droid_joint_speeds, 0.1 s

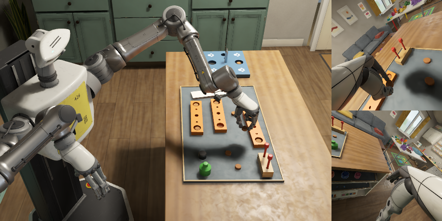R joints 94 82 -52 144 -90 99 -85, 378 -219 196, 0 0 -100, 98 -21 0, 104, tips 9 -10 133, 25 112 135, 7 113 135, -11 113 131. L joints 105 77 -119 108 63 -36 69, 712 357 88, 4 -1 -100, -100 3 -4, 9, tips 15 -32 134, 17 -66 135, 7 -47 75, -11 -43 66. Torso joints 557. Base. Camera 919 -731 1052, -36 68 -63, 89 45 -2

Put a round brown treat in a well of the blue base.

[0.00, 0.01, 0.00, 0.00, 0.00, 0.00, 0.00, 0.00, 0.000, 0.000, 0.000, 0.000, 0.000, 0.000, 0.000, 0.000, 0.000, 0.000, 0.000, 0.000, 0.02, 0.11, 0.00, -0.08, 0.16, -0.15, -0.03, 1.00, 0.000, 0.000, 0.000, 0.000, 0.000, 0.000, 0.000, 0.000, 0.000, 0.000, -0.010, -0.011, 0.001, 0.000, 0.000, 0.00]
